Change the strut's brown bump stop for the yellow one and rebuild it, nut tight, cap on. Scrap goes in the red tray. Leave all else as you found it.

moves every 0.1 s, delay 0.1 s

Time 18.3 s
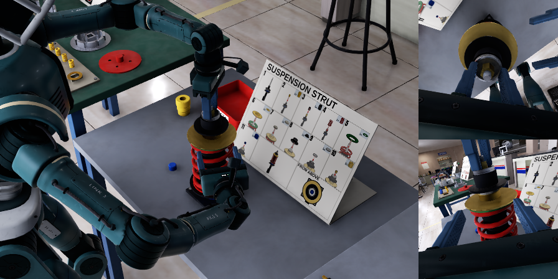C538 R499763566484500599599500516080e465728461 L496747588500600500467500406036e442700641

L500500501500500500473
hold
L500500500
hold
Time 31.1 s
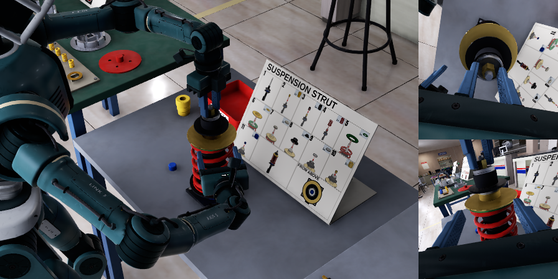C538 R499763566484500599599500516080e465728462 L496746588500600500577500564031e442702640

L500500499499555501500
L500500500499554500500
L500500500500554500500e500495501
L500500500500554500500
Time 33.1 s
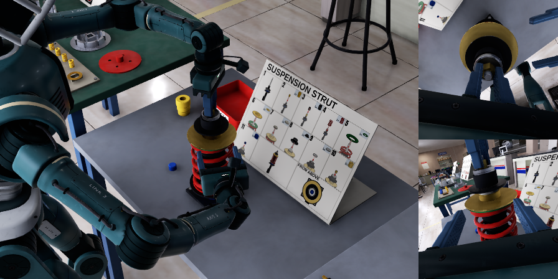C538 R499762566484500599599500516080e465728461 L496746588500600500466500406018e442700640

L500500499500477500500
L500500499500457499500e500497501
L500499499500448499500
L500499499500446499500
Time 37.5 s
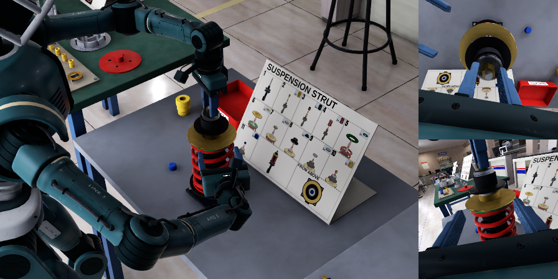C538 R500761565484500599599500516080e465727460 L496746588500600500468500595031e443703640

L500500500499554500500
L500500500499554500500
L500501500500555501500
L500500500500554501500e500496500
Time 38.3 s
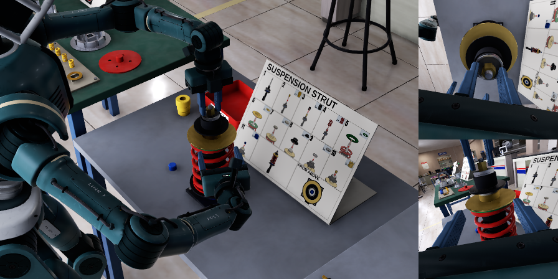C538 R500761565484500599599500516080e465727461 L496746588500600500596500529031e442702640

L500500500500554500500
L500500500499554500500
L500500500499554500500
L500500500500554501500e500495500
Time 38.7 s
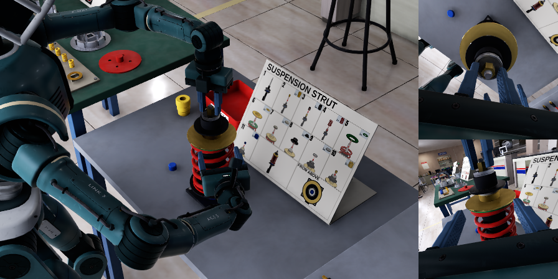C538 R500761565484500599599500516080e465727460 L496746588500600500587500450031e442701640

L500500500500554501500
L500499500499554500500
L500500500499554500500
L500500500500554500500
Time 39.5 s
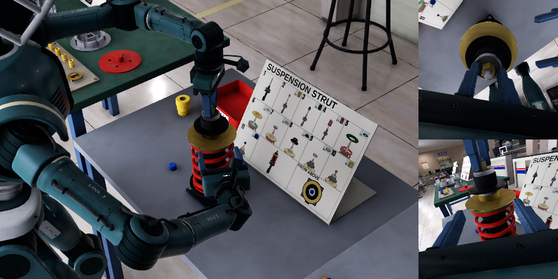C538 R500761565484500599599500516080e465727460 L496746588500600500467500406031e442700640

hold
L500500500500500500478
hold
hold
hold
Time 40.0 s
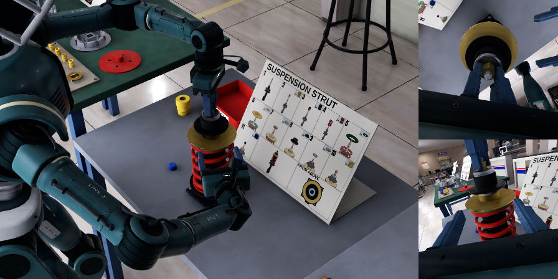C538 R500761565484500599599500516080e465727460 L496746588500600500467500406019e442700640

hold
hold
R499500506 L500500499500488500500e500497500
R497501517 L500500499500467499500
R495502525 L500500499500451499500
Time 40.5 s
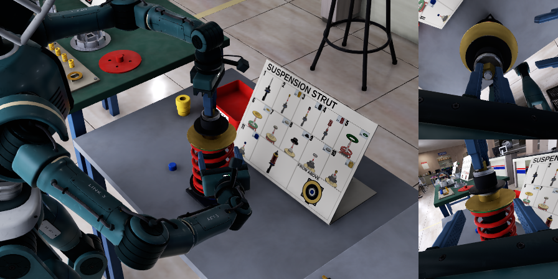C538 R500761565484500599599500516080e465727461 L496746588500600500473500404018e442700640

R494502528 L500500499500446499500
R494501528 L500500499501446499500e500499500
R495501526 L500500499501446499500
R496500523 L500500499501446499500
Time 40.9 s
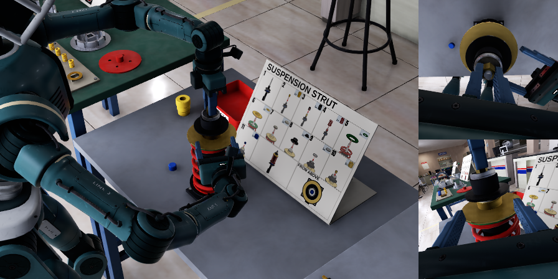C538 R498762577484500599599500516080e467730467 L496746588500600499546500411018e442700640

R496500523 L500500499501446499500
R496500522e505502515 L500500499501446499500e500499500
R496500521e505502515 L500500499501446500500
R497499516e503502511 L500500499501446500500
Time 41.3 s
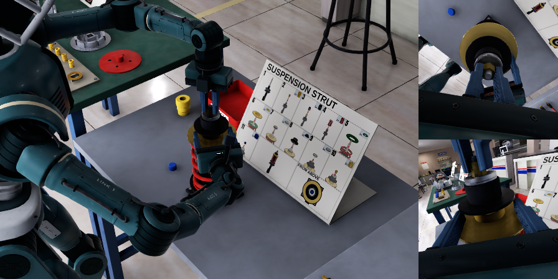C538 R496762587484500599599500516080e469732474 L496746588500600499596500472018e442701641

Re501501505 L500500499501446500500
R500500501 L500500499501445500500
L500500499502446500500
L500500499501446500500
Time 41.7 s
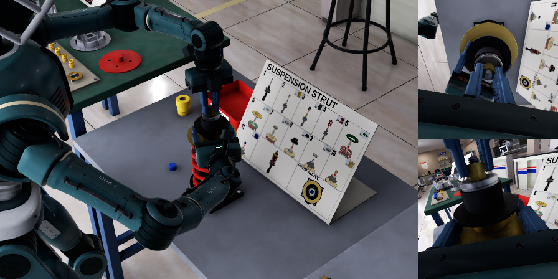C538 R495762592484500599599500516080e470733477 L496746588500600499587500550018e442701641

L500500499501446500500e500501499
L500500499501446499500
L500500499501446499500
L500500499501445499500e500500500
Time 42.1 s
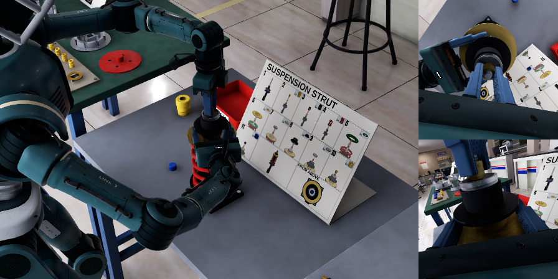C538 R495762592484500599599500516080e470733477 L496746588500600500524500597018e442702640

L500500499501445499500
L500500499501446499500
L500500499501446499500
L500500499501446500500e500501499
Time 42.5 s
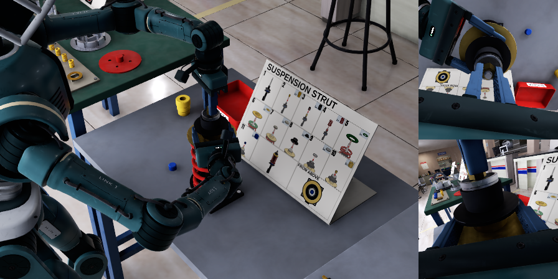C538 R495762592484500599599500516080e470733477 L496746588500600499447501585018e442703640

L500500499501446500500
L500500499502446500500
L500500499502445500500
L500500499501458500500e500501499
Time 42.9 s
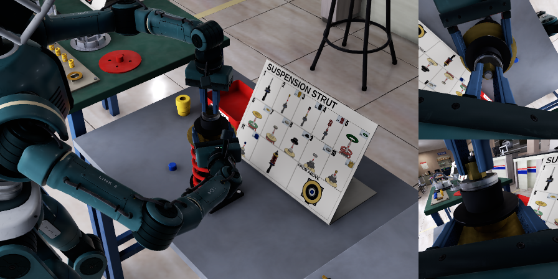C538 R495762592484500599599500516080e470733477 L496746588500600499402500520018e442704640

L500500499501480500500
hold
hold
L500500499500500500513
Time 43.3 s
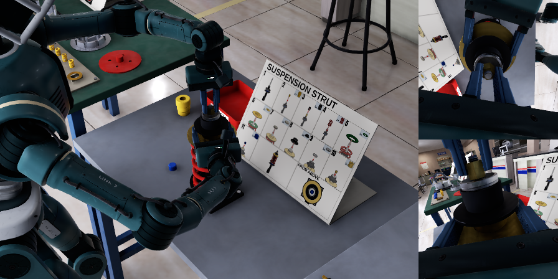C538 R495762592484500599599500516080e470733477 L496746588500600500402500481018e443705639

hold
hold
hold
L500500501500504500500
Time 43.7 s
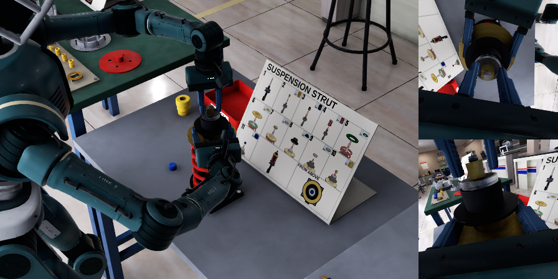C538 R495762591484500599599500516080e470733477 L496746588500600500402500481031e443705639

R500501500 L500500501500523500500
R499502501 L500500500500543500500
L500500500500552500500
L500500500500554501500e500494501
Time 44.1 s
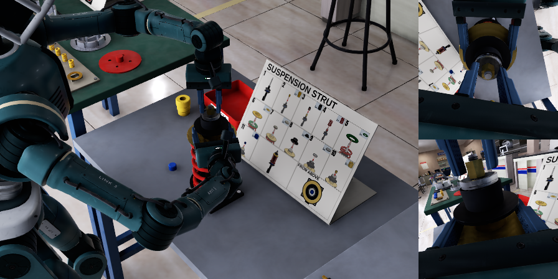C538 R495763592484500599599500516080e470733477 L496746588500600500401500514031e442705640

L500500500499554501500
L500500500499554501500
L500500500500554501500
L500500500500555500500
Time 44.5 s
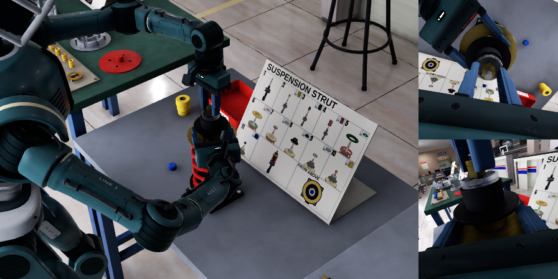C538 R495763592484500599599500516080e470734477 L496746588500600500441500580031e442703640

L500500500499555500500e500497501
L500500501499554501500
L500500500500554501500
L500501500500554500500
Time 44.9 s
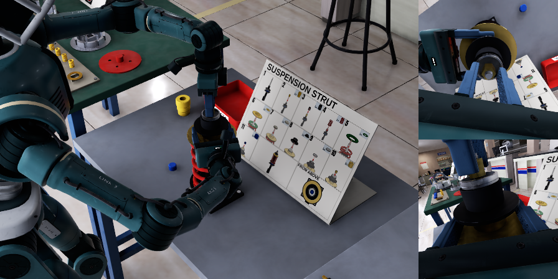C538 R495763592484500599599500516080e470733477 L496745588500600500517500599031e442702640

L500500500500555500500e500495501
R500500500 L500500500500554501500
L500500500499554501500
L500500500499554501500
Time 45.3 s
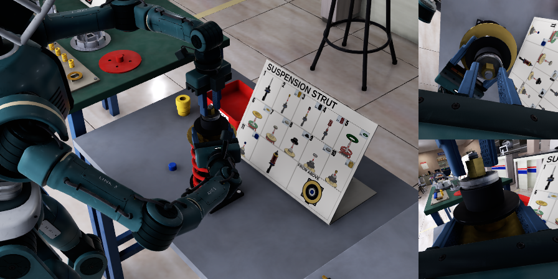C538 R495763592484500599599500516080e470733477 L496746588500600500583500555031e442701640

L500500500499555500500
L500500500500554500500
L500500500500554500500e500495501
L500500500500554501500
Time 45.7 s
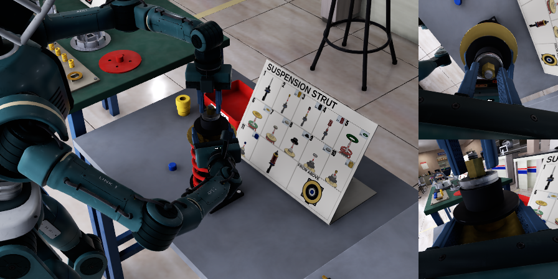C538 R495763592484500599599500516080e470733477 L496746588500600500598500479031e442701640

L500499500500554501500
L500499499499555501500
L500500500499554500500
L500501500499554500500e499497502
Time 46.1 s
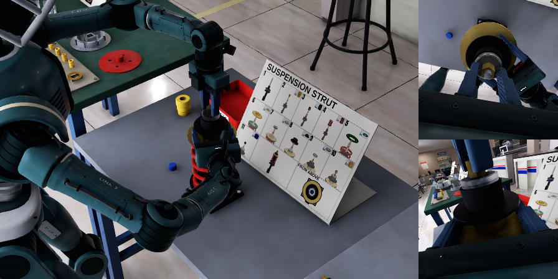C538 R495763592484500599599500516080e470734477 L496746588500600500552500415031e443700640

L500501500500554501500
L500500500500551501500
L500500500500532500500
hold
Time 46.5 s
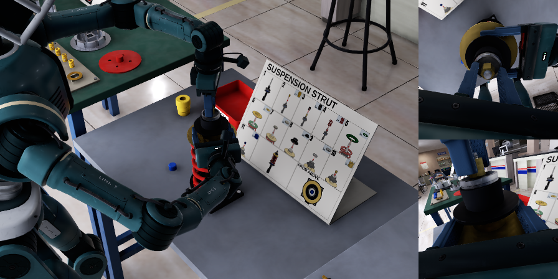C538 R495763592484500599599500516080e470733477 L496746588500600500477500403031e443700640

L500500500
L500500500499500500500
hold
hold
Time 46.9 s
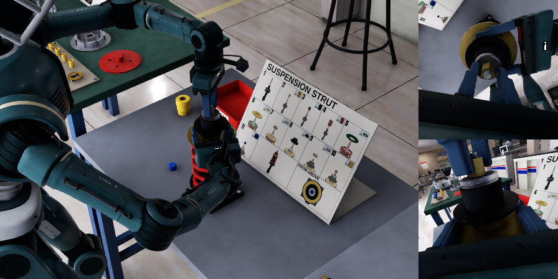C538 R495763592484500599599500516080e470733477 L496746588500600500467500406031e442700641

L500500500500500500478
hold
hold
hold
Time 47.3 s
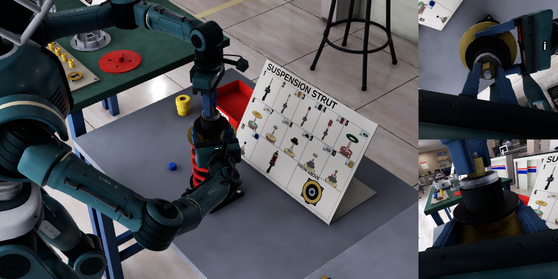C538 R495763592484500599599500516080e470733477 L496746588500600500466500406020e442700641

L500500499500496500500
L500500499501477500500
L500500499501456500500
L500500499501446500500e500498500
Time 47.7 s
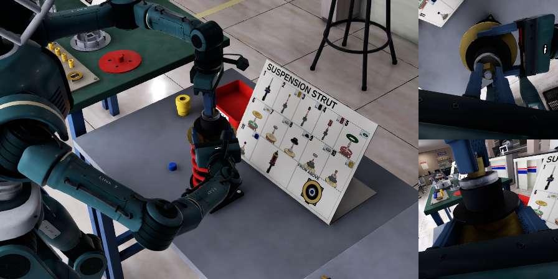C538 R495763592484500599599500516080e470733477 L496746588500600500480500402018e442700641

L500500499501444499500
L500499500501444499500
L500499500501443499500
L500499499501444499500
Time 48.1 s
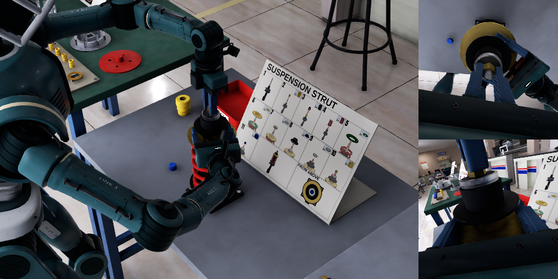C538 R495763592484500599599500516080e470734477 L496746588500600499557500418018e442700641

L500499499501444500500e500499499
L500499499501444500500
L500499500502444500500
L500499500502444500500e501500498
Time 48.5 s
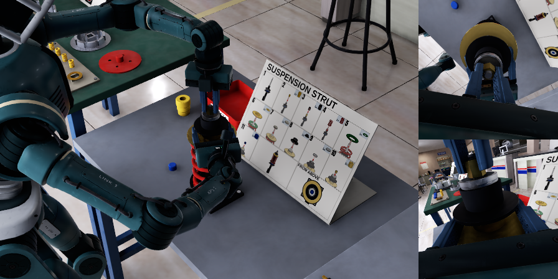C538 R495763592484500599599500516080e470733478 L496746588500600499599500487018e442701641

L500498499501444500500
L500498499501444499500
L500498499501444499500e500498500
L500498499501444499500
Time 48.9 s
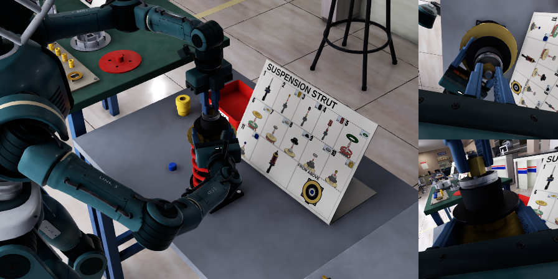C538 R495763592484500599599500516080e470733477 L496745588500600500576500565018e442702640

L500498499501444499500
L500498499501444499500
L500498499501444499500e500498500
L500497499501444499500
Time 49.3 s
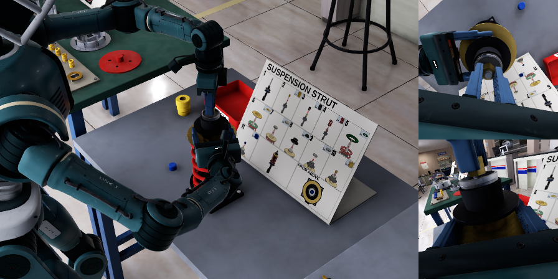C538 R495763592484500599599500516080e470733477 L496745588500600499503501600018e442702640

L500497499501445499500
L500497499501444499500
L500497499501448499500
L500499500501467500500
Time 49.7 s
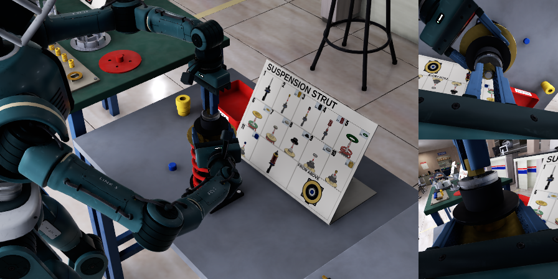C538 R495763592484500599599500516080e470734477 L496745588500600499429500570018e442703640

L499501500500488500500
hold
hold
L500492500
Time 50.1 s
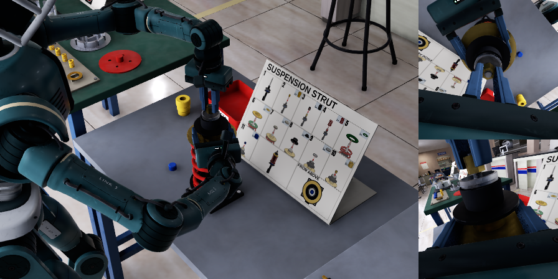C538 R495763592484500599599500516080e470734477 L496745588501600500411501546018e442703640

L500485500
L500479501
L499479503500502500500e500486501
Re500498501 L494485513500506500500e494482513
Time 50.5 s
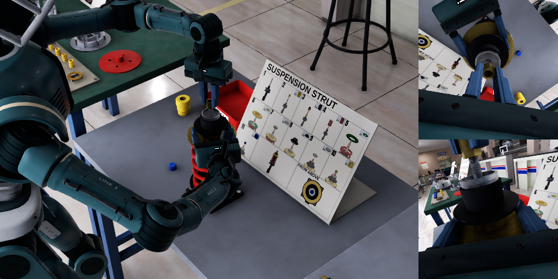C538 R495763592484500599599500516080e470734477 L496739588500600500411500546018e443701640

L488496524500509501500e487488525
L483512532500513501500e483504532
L482525535500515501500e479514534
L482536533500515500500e478518532
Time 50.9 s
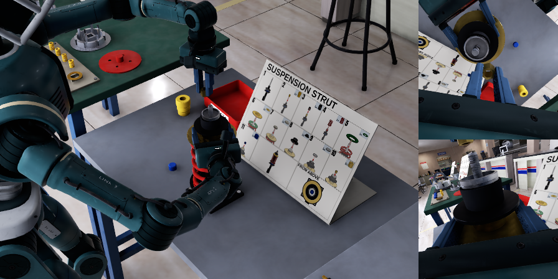C538 R495763592484500599599500516080e470733478 L492737597500600500418500558018e438697649

L484540529500515500500
L487543526500514501500
L488545523500512501500
L489547521500511500500
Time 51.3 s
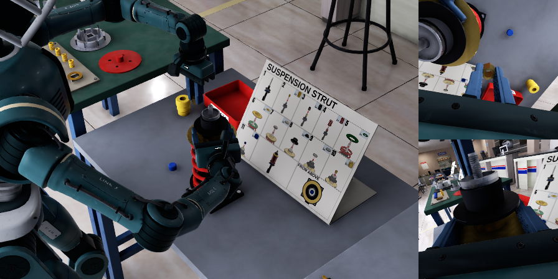C538 R495763592484500599599500516080e470734477 L486754610500600500433500574018e429706661

L490548519500510500500
L491548517500509500500
L491549516500508500500
L492550514500507500500
